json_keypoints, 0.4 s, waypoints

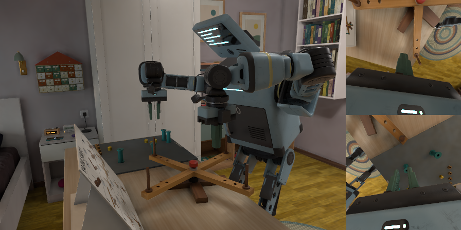R 505 -190 224, 1 -1 -100, 86 -51 2, 22. L 586 240 218, 0 -2 -100, -98 19 0, 0. Base. Camera 1176 736 482, -63 -75 -22, -76 65 -3
{"right": {"points": [503.4, -188.4, 344.0, 487.1, -179.6, 223.6, 523.3, -200.9, 224.5]}, "left": {"points": [586.8, 242.0, 337.7, 576.4, 242.0, 217.8, 596.0, 238.2, 217.7]}, "base": [0.0, 0.0, 0.000]}

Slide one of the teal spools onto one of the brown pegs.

{"right": {"points": [503.6, -188.6, 343.9, 487.0, -179.8, 223.5, 523.2, -201.1, 224.3]}, "left": {"points": [586.2, 241.9, 337.5, 575.9, 241.9, 217.5, 595.6, 238.0, 217.5]}, "base": [0.3, 37.8, -0.119]}
